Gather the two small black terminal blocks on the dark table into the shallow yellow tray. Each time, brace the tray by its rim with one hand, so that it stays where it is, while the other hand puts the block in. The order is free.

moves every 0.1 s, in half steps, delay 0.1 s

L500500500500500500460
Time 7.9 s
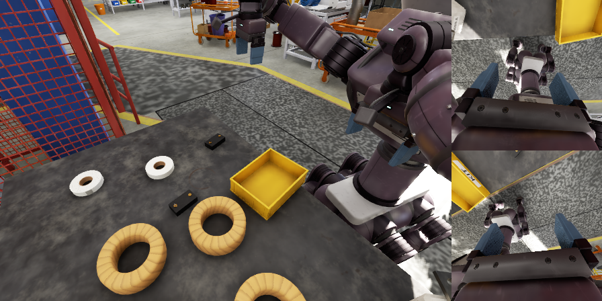C543 R511560430500600500463500593094e541537509 L568572333501600500463501593094e574555253

R499504498500502500500 L498502501500500500460
R495512497500506500500 L498506504498498501460e503488500
R485524491500514500500 L493514508497496505500e503478500
R477538487500522500500 L490522513496494508460e501470504
R471552482500530500500 L484532518493492511460e491470512
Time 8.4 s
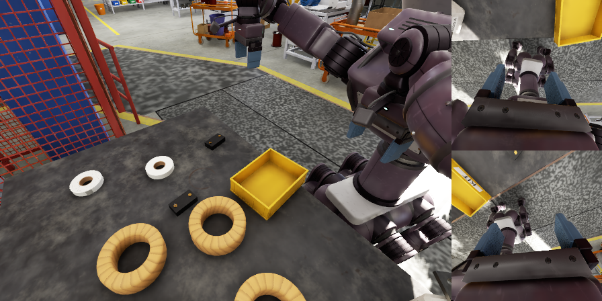C543 R508565428500600500472500596094e539537508 L567575335498600498461501592058e575552253

R467558480500534500500 L477538523491490515474e479480522
R466560479500536500500 L477544526491488517500e465498533
R466560479500536500500 L477548528491486517500e460502536
R463562478500536500500 L474550528491486517500e461486541
R464560480498536501500 L475546530491488517500e462484545
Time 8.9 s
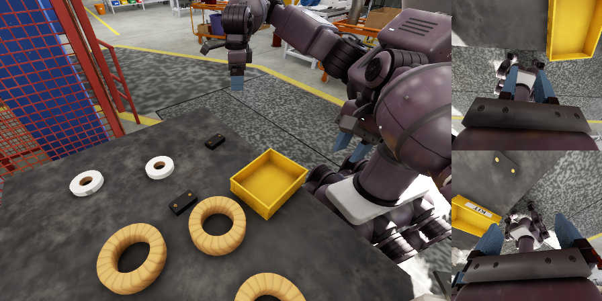C543 R499582423500600501505499600094e533537503 L560587342484598488450503586032e566548262

R467560480498536501500 L478546530488488517500e460484549
R464560477500536500500 L475548530490486516500e462482555
R464564477500536500500 L474550528491486517500e460490556
R466564479500536500500 L474548528491488517500e461486561
R466562479500536500500 L475546527491488517500e462488565
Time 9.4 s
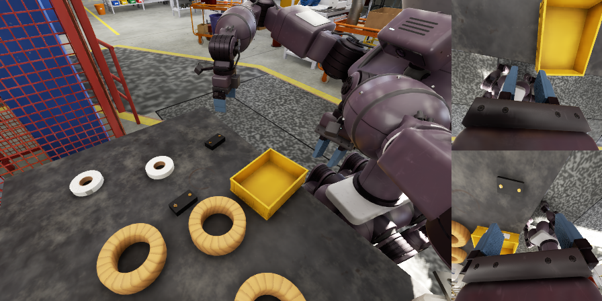C543 R490599417501600501538499593094e525538496 L554601350471592475439503579032e555545277

R466558479498536501500 L478542527491488517500e466488567
R467556480498534501500 L483540524491488515500e471486563
R468552482500530500500 L484532518491490512500e479488554
R476542486500524500500 L488522514496494508500e486500537
R487528490500516500500 L492514509498496504500
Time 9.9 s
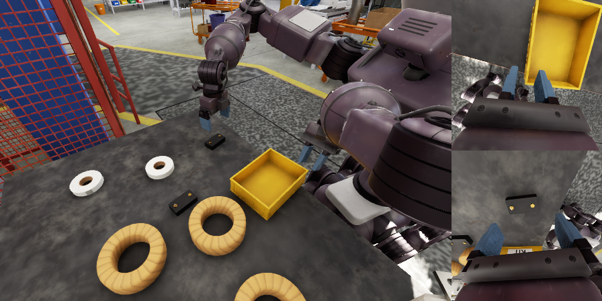C543 R481613412500600500563500578094e517541488 L549610356463586465432500573032e549542292

R493514495500508500500 L497508505
L498502501498500501500
R500500500
hold
hold
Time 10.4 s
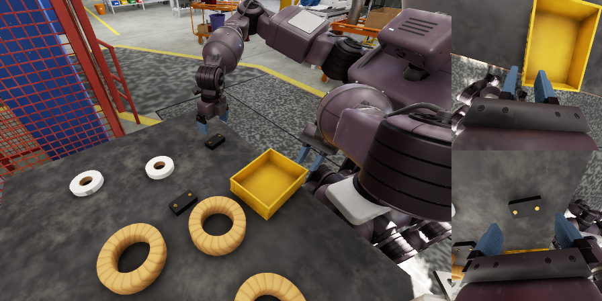C543 R481615411500600500565500576094e516542487 L549611356462585464431500573032e548543293

R500506500 L499506498
R500514500 L498510497
R499530498 L495522494
R498548497 L493536491
R500558497 L491542489
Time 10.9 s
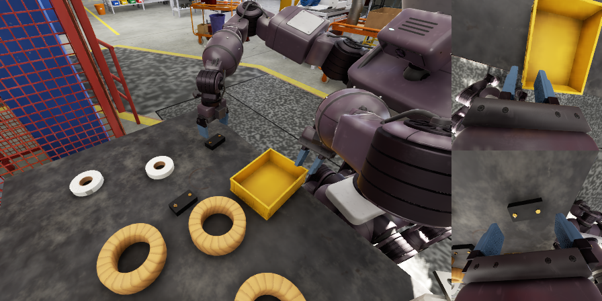C543 R480621411501600500565500576094e515544485 L548616355462585464431500573032e547546292

R500556500 L491540492
R500542500 L493530495
R500530500 L496522495
R499520498 L498516497
R500518500 L499514498
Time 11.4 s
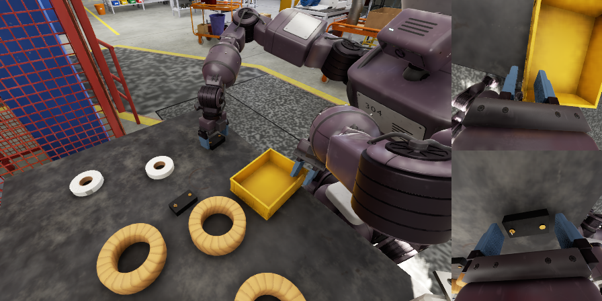C543 R480632411501600500565500576094e512548483 L546623353462585464431500573032e547552291

R500512500 L499510498
L499504498
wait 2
R500500500500500500460 L500500500500500500468
R500500500500500500460
R500500500500500500460
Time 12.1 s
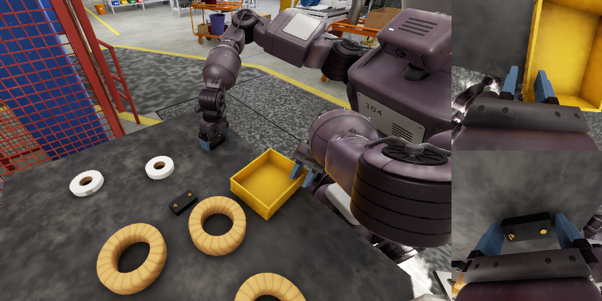C543 R480633411500600500565500576094e512548483 L546624353462585464431500573032e547553291

hold
R500500500500500500460
R500500500500500500490
R500500500500500500490
R502492499500500500490
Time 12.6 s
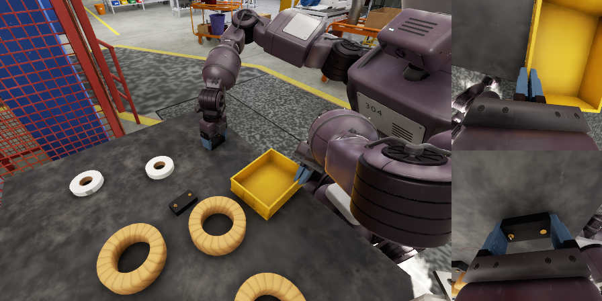C543 R480633411500600500565500576074e512548483 L546624353462585464431500573003e547553291

R502482499e504486502
R502460496
R503438495
R510422484500502500500
R522418470
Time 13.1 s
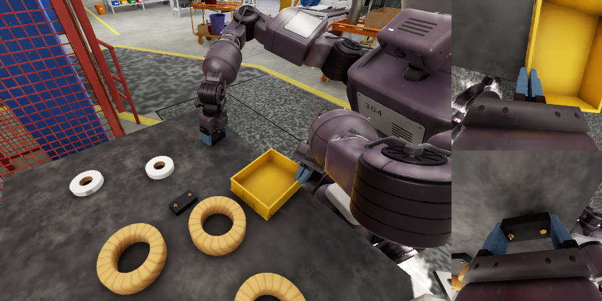C543 R481623410500600500566500576074e514544485 L546624353462585464431500573003e547553291

R536434449500502500500e494472477 L500500500
R547462430500504500500
R553488418502504499500
R555500414500504500500
R557502414500504500500e469492428
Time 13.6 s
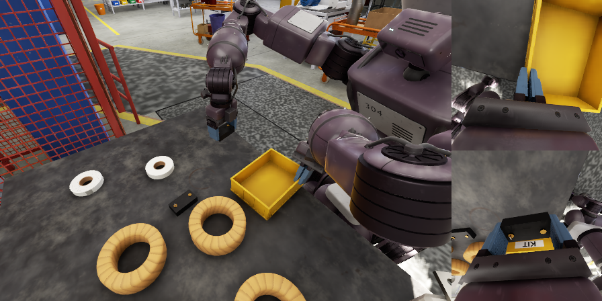C543 R492611393500600500568499573074e509540473 L546624353462585464431500573003e547553291

R556502416500506500500e472490423
R556504416500506500500e474492419
R556504416e478496413
R554504420499504498500e482498415
R549502426
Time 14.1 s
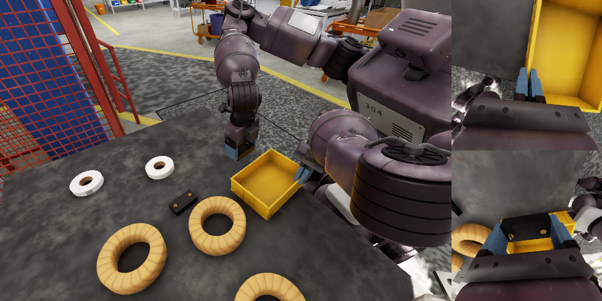C543 R507612370500600500571500570074e502538451 L546624353462585464431501573003e547553291

R538504445500504500500
R524502463
R514500482
R505498493
hold
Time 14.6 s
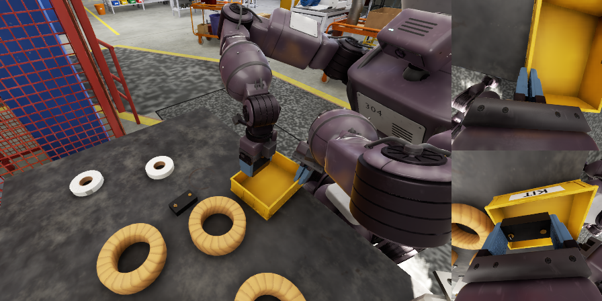C543 R515613359500600500573500569074e501538441 L546624353462585464431501573003e547553291

hold
R498502501
R498510501
R500520500
R500540500
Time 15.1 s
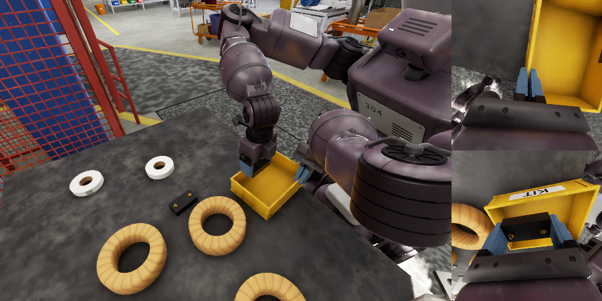C543 R514615359500600500573500569074e500539440 L546624353462585464431500573003e547553291

R500556500e493524488
R498560501
R500552500
R500540500
R500528500
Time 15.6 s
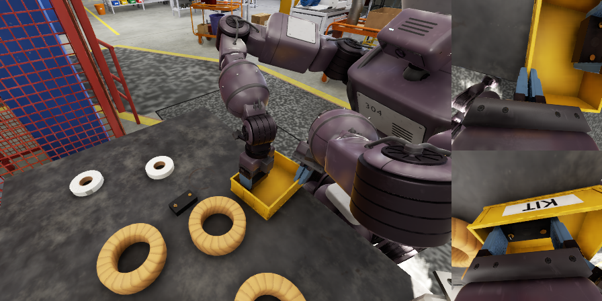C543 R514629359500600500573500569074e498546437 L546624353462585464431500573003e547553291

R500520500
R500514500
R500508500
hold
hold
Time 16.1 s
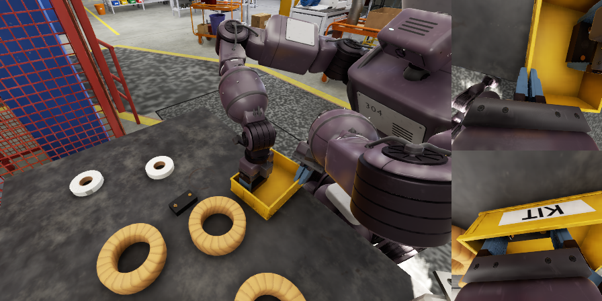C543 R514632359500600499573500569074e498548437 L546624353462585464431500573003e547553291

R500504500500500500520
hold
hold
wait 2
R500498500
R500490500
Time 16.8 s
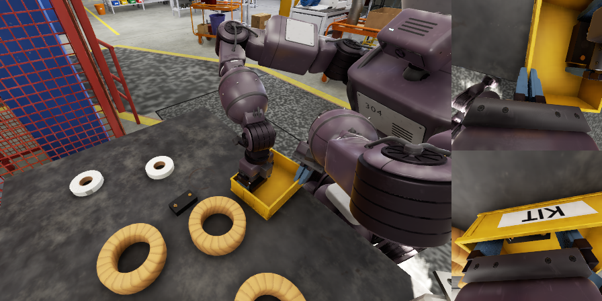C543 R514633359500600500573500569094e498549437 L546624353462585464431500573003e547553291

R500478500
R500456500
R500430500e510456513
R483420495e511452514
R453426486e509466508
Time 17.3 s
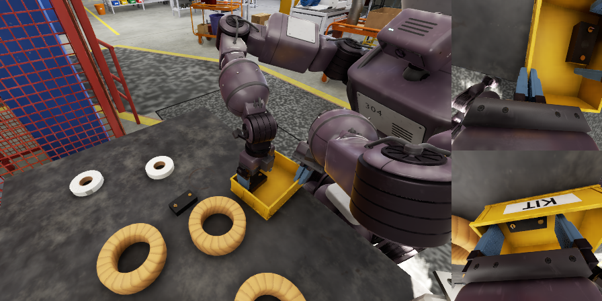C543 R514621359500600500573501569094e500541440 L546624353462585464431500573003e547553291

R425450475e503488498
R405480470e498506484
R397500466500498500500e493520472
R394506466e493524465
R394506466500498500500e495526458
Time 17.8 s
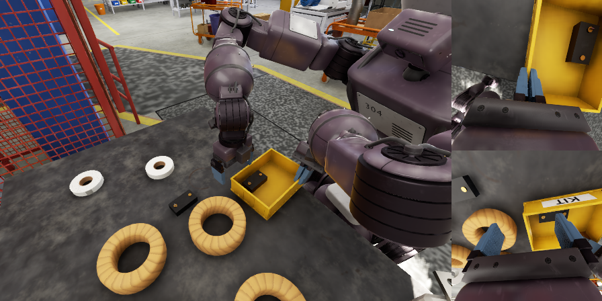C543 R492613352500600500572500569094e499542435 L546624353462585464431501573003e546553291

R394506466e496530452
R397506466e498530446
R404508468e498530443
R423506474e501526449
R448506482e502518463
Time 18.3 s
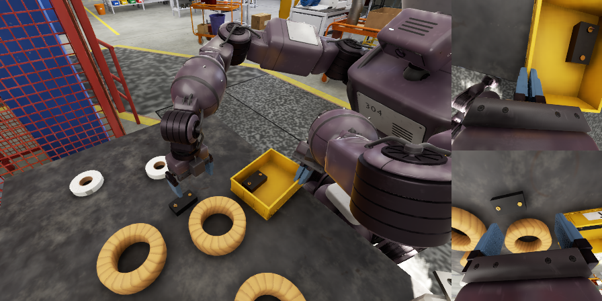C543 R465614344501600500572499570094e498550421 L546624353462585464431501573003e547553291

R471504489
R488502497
hold
hold
hold
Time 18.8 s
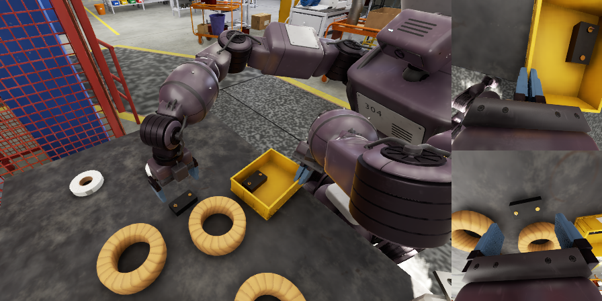C543 R459614342500600500572500570094e499551418 L546624353462585464431501573003e546553291

R502510499500498500500
R500522497
R500542497
R500556497500498500500
R500560497
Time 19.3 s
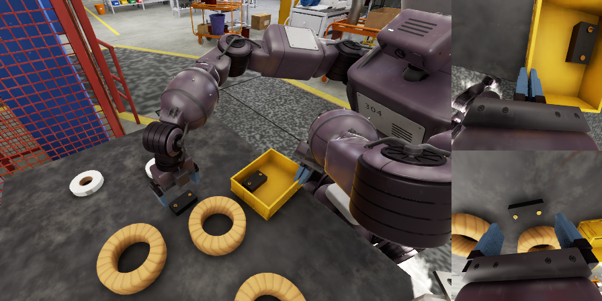C543 R460622342500600500571500571094e498555417 L546624353462585464431501573003e546553291

R499552498
R500538500
R500528500
R500520500
R500516500
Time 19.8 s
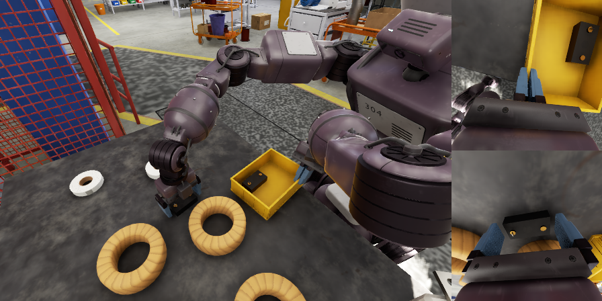C543 R460632341500600500570500571094e498561416 L546624353462585464431501573003e546553291

R500508500
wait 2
R500500500500500500460
R500500500500500500460
R500500500500500500460
hold
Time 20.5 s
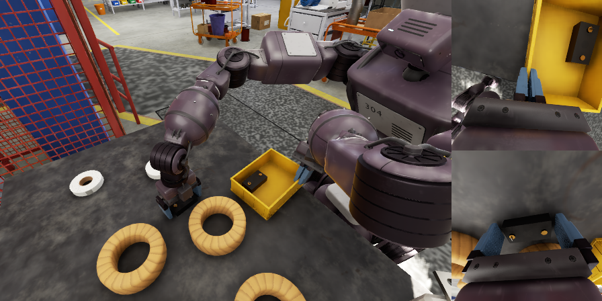C543 R460633341500600500570500571094e498562416 L546624353462585464431500573003e546553291

R500500500500500500460
R500500500500500500460
R500498500500500500490
R502488499500500500490
R503474500500500500490
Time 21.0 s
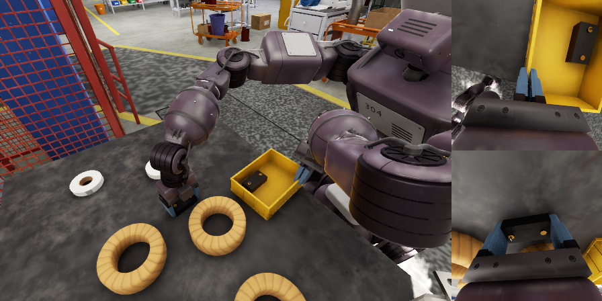C543 R460632341500600500570500571074e498561416 L546624353462585464431500573003e546553291

R506448501
R512428503
R528416503e504442522
R551422506
R576446509
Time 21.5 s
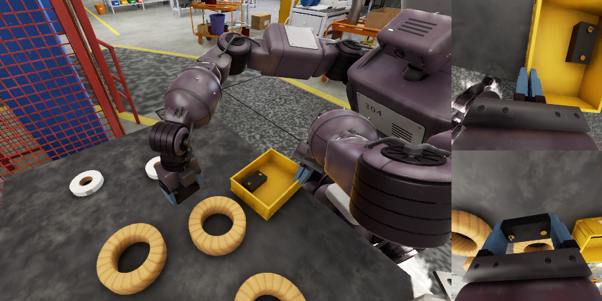C543 R466614342500600500570500571074e499549421 L546624353462585464431500573003e547553291

R593476511500502500500
R600496511
R604502513500502497500e503476523
R604504513
R604504513502502499500
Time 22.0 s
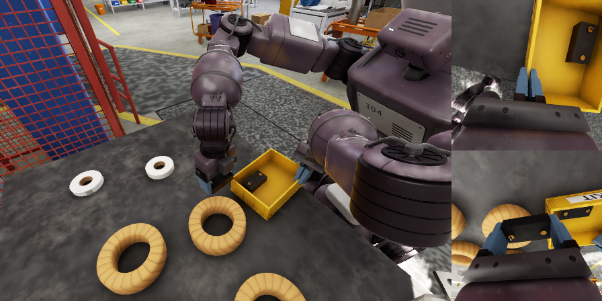C543 R489612345500600500571500570074e499543428 L546624353462585464431500573003e547553291

R604504513
R603504511500502500500e504482499
R594504510e505482493
R583504509e504486489
R562504508
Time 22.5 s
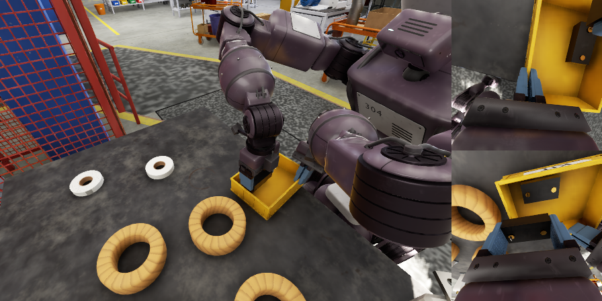C543 R518613348500600500572500569074e501537429 L546624353462585464431501573003e546553291

R539502505
hold
R504500499
R500500500
hold
R500500500
R500508500
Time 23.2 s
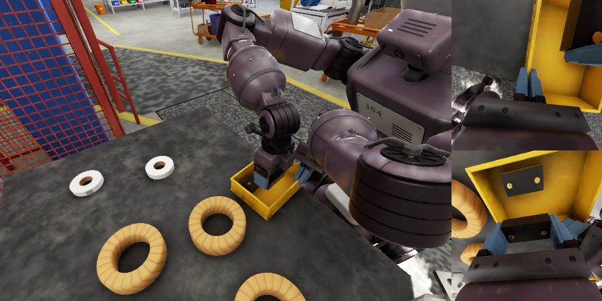C543 R523613348500600500572500569074e501537428 L546624353462585464431501573003e546553291

R500520500
R500540500500502500500
R500556500
R501562502
R500554500e496526485
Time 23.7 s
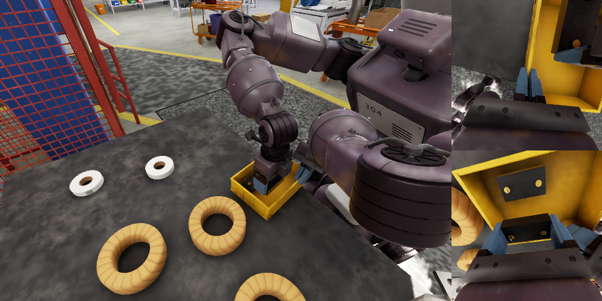C543 R523623348500600500573500568074e499544425 L546624353462585464431501573003e546553291

R500540500
R502526499
R501520502
R500516500
hold
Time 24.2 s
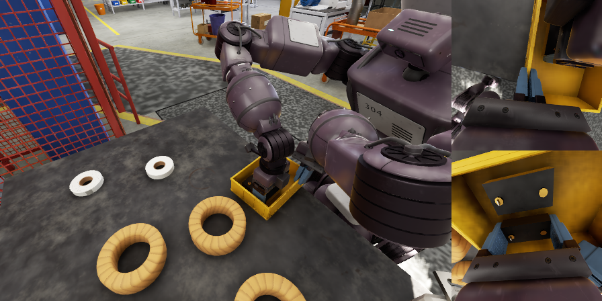C543 R523631349500600500573500569074e499548423 L546624353462585464431501573003e547553291

R500502500
hold
hold
R500502500500500500515
hold
hold
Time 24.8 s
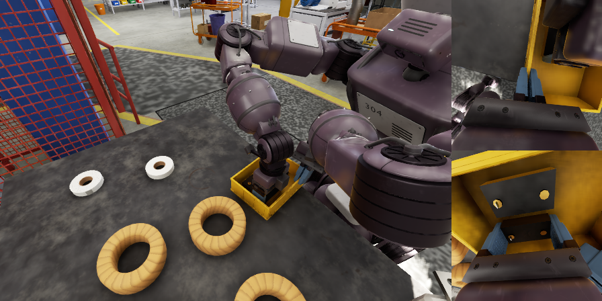C543 R523632348500600500573500569074e499548423 L546624353462585464431500573003e547553291

hold
hold
hold
R500496500
R500486500
R500472500
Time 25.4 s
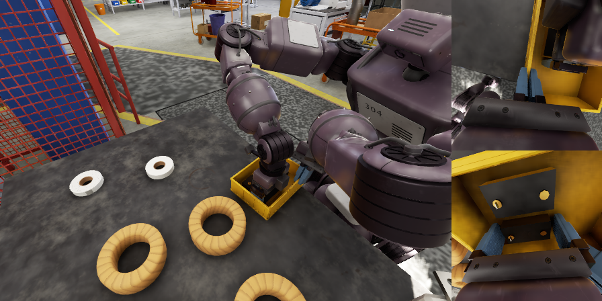C543 R523632348500600500573500569089e499547424 L546624353462585464431500573003e547553291

R500450500
R497428500
R486410495e512448519
R472408494e513448520
R457420488
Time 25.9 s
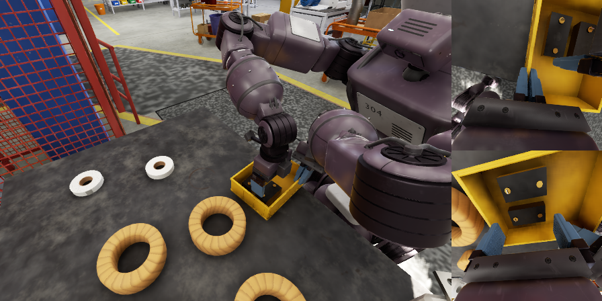C543 R521614348500600500573500568089e501537428 L546624353462585464431500573003e547553291

R449438487
R457460488
R473476491
R488488497
hold
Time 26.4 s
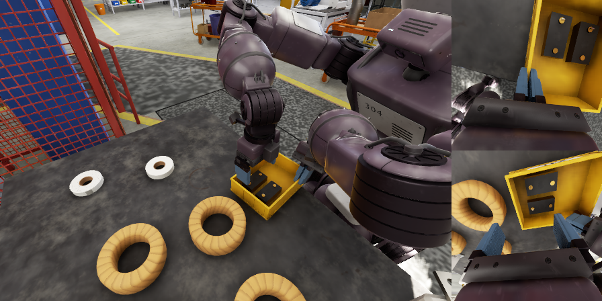C543 R512602345500600500573500568089e502534429 L546624353462585464431500573003e547553291

hold
hold
R499500498500500500505 L500500500501500502537
hold
hold
L500500500500500500500
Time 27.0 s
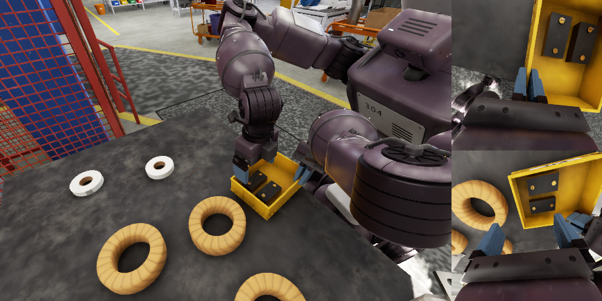C543 R511602345500600500573500568093e502534430 L546624353462585464431500573021e547553291

hold
hold
L501496502
L502488503
L505470506
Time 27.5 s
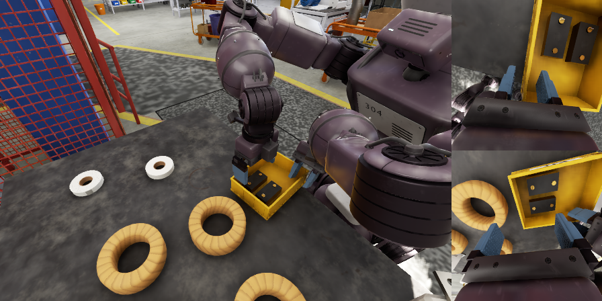C543 R511602345500600500573500568094e502534430 L546623353462585464431500573040e547552291

L509452508e505462506
L519436511e506450508
L528426513e510440513
L534428511e516418520
L537438509e517418522
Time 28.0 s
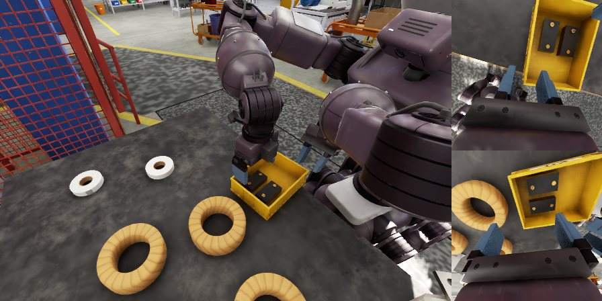C543 R511602345500600500573500568094e502534430 L551609356462585464432500573040e548542293

L533454507
L522472503
L511484501
hold
hold
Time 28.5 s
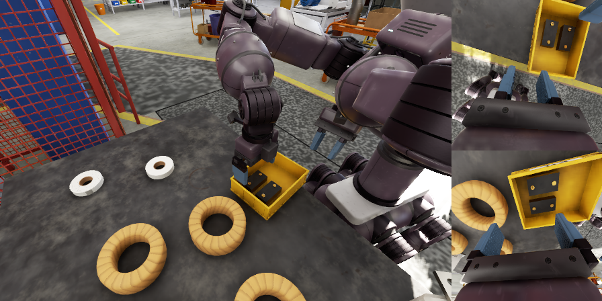C543 R511602345500600500573500568094e502534430 L557599357462585464431500573040e551529296

hold
R500502500
hold
hold
hold
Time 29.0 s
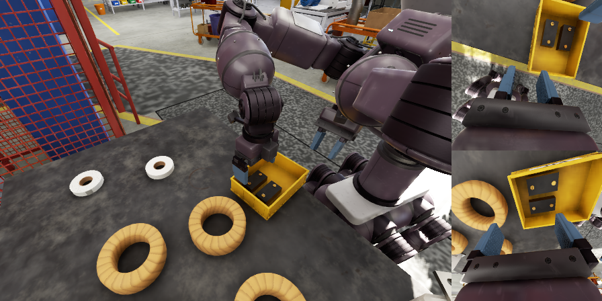C543 R511602345500600500573500568094e502534430 L557599357462585464431500573040e551530296

hold
hold
hold
hold
hold
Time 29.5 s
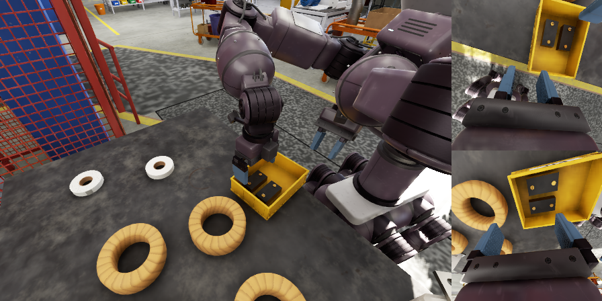C543 R511602345500600500573500568094e502534430 L557599357462585464431500573040e551530296

hold
hold
hold
hold
hold
